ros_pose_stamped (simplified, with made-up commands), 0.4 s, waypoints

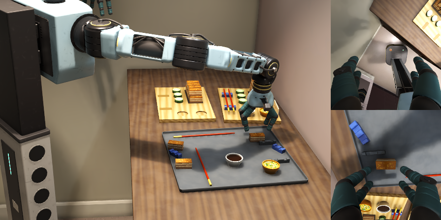R 507 -501 57, 5 7 -100, -82 58 0, 59, tips 19 -38 131, 19 38 131, -19 38 131, -19 -38 131. L 349 218 336, 0 0 -100, 0 -100 0, 112, tips 19 66 131, 19 -66 131, -19 -66 131, -19 66 131. Base. Camera -676 -1403 789, 59 69 -43, 76 -65 2
right_pose: {position: {x: 0.5071, y: -0.5015, z: 0.0569}, orientation: {x: -0.459, y: 0.887, z: 0.020, w: 0.039}}
right_gripper: {position: 0.0594}
right_thumb: {thumb_x: 0.0186, thumb_y: -0.0378, thumb_z: 0.1308}
right_index: {index_x: 0.0186, index_y: 0.0379, index_z: 0.1313}
right_middle: {middle_x: -0.0186, middle_y: 0.0378, middle_z: 0.1310}
right_ring: {ring_x: -0.0186, ring_y: -0.0378, ring_z: 0.1312}
left_pose: {position: {x: 0.3487, y: 0.2177, z: 0.3356}, orientation: {x: -1.000, y: -0.001, z: 0.001, w: 0.000}}
left_gripper: {position: 0.1117}
left_thumb: {thumb_x: 0.0186, thumb_y: 0.0661, thumb_z: 0.1310}
left_index: {index_x: 0.0186, index_y: -0.0661, index_z: 0.1310}
left_middle: {middle_x: -0.0186, middle_y: -0.0661, middle_z: 0.1310}
left_ring: {ring_x: -0.0186, ring_y: 0.0662, ring_z: 0.1310}
base: {forward: 0.0000, left: 0.0000, turn_left: 0.000}

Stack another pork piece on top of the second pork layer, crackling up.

right_pose: {position: {x: 0.5075, y: -0.4993, z: 0.0401}, orientation: {x: -0.455, y: 0.889, z: 0.020, w: 0.039}}
right_gripper: {position: 0.0591}
right_thumb: {thumb_x: 0.0186, thumb_y: -0.0381, thumb_z: 0.1312}
right_index: {index_x: 0.0186, index_y: 0.0375, index_z: 0.1313}
right_ring: {ring_x: -0.0186, ring_y: -0.0375, ring_z: 0.1313}
left_pose: {position: {x: 0.3488, y: 0.2176, z: 0.3356}, orientation: {x: -1.000, y: -0.001, z: 0.000, w: 0.000}}
base: {forward: 0.0000, left: 0.0001, turn_left: 0.000}
